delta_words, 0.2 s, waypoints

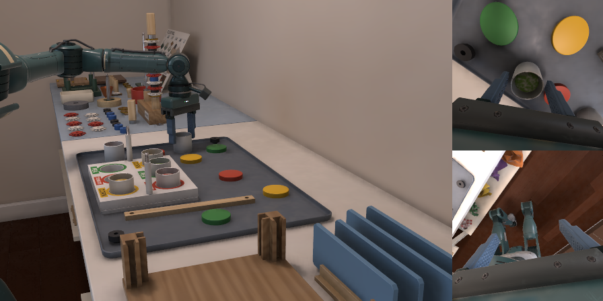R -419 152 698, 0 100 0, -27 0 -96, 110. L -136 400 1492, 0 100 0, -65 0 -76, 66. Base. Camera 448, -1 29 96, 100 2 0

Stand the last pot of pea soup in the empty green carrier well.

R away 1 tipaway 0 L away 1 tipaway 0 close 17 B501500500
